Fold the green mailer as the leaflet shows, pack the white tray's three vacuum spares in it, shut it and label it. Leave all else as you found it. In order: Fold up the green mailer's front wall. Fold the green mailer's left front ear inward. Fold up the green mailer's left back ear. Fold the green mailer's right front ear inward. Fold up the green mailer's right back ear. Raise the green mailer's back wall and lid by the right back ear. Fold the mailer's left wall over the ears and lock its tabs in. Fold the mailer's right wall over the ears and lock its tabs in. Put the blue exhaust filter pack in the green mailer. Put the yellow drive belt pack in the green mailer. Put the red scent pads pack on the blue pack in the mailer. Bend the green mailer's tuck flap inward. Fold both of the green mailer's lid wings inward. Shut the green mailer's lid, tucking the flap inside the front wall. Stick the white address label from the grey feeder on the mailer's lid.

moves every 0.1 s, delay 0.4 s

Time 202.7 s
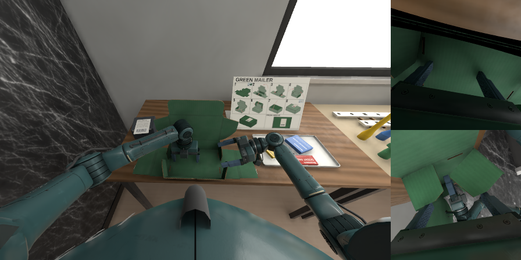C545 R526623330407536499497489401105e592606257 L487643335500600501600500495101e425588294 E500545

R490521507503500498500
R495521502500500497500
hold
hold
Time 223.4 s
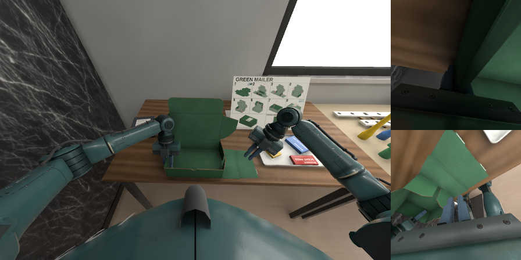C545 R555621323463592490579526445009e609587264 L467639322499591459600499495013e413581295 E500545

R523526493512483485500
R514524496508489490500
R506520500503495495500
R502518502
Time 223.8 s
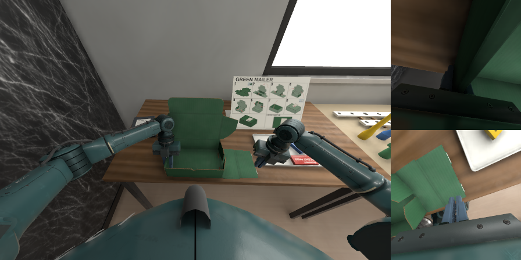C545 R567630319492600505597509477000e616583257 L467639323499591459600499495013e413581295 E500545

R500516502
R499511502
hold
hold
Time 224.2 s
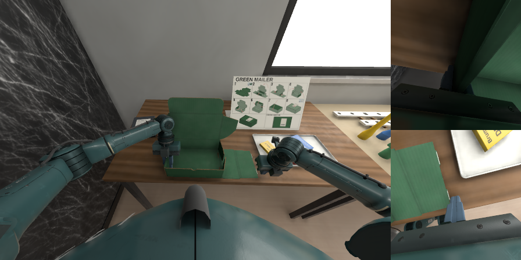C545 R574640317506598517600495495000e619581250 L467639323499591459600499495013e413581295 E500545

R496504501
R493503501
R489503501
R488503501500500501500
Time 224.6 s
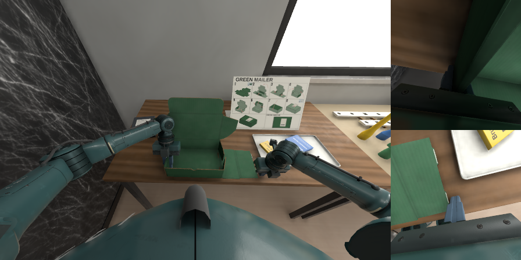C545 R574643317506598517600495495000e619583251 L467640323499591459600499495013e413581295 E500545

hold
R493502500
R493496500
R493489500500500503500
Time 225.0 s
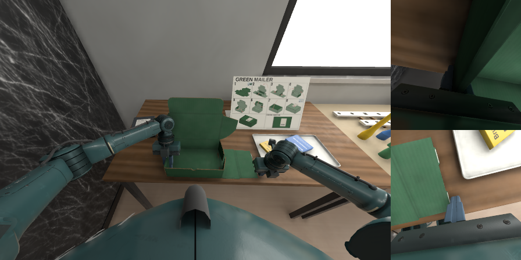C545 R573643317507598517600494495000e617584251 L467639323499591459600499495013e413581295 E500545

R492483502500500504500
R490483502500499505500
R488484503501499507500
R486485503501500509500
